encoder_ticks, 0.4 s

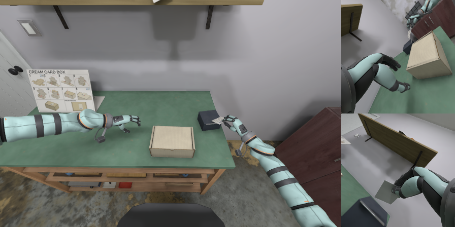R joints 5 35 -9 91 -38 25 62, 529 -275 987, 75 42 -51, 45 24 86, 0, tips 13 35 103, 17 43 105, 4 44 104. L joints 64 74 -87 104 -35 12 105, 481 191 989, 18 -29 -94, -51 79 -34, 49, tips 12 -9 105, 18 -69 105, 4 -70 105. Torso joints 354. Base. Head 1 44. Camera 103 0 1486, 69 1 -72, 1 -100 0
2103,2452,1950,3082,1617,2334,2749,0,13,35,103,17,43,105,4,44,104,2772,2884,1053,3234,1649,2185,3240,49,12,-9,105,18,-69,105,4,-70,105,354,0,0,2048,2056,2546

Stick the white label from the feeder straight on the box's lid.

2118,2448,1945,3058,1616,2341,2747,1,13,40,102,17,38,103,3,40,103,2772,2868,1056,3207,1648,2200,3235,48,13,-9,105,18,-70,105,4,-70,106,354,-54,6,2031,2056,2546
